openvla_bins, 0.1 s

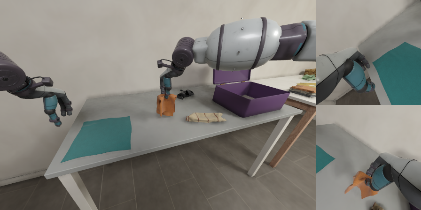R 46 -54 630, 0 88 47, -30 -45 84, 0, tips 22 51 151, 30 71 154, 7 69 154. L -414 51 494, -1 88 47, 22 46 -86, 56, tips 21 -20 153, 30 -96 155, 5 -96 155. Base. Head -16 28. Camera 1209, 0 -88 -47

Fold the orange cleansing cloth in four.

131 126 132 128 127 128 0 128 128 128 128 128 128 128 128 128 128 128 128 128 128 128 120 128 128 128 128 128 128 128 128 128 125 134 128 128 128
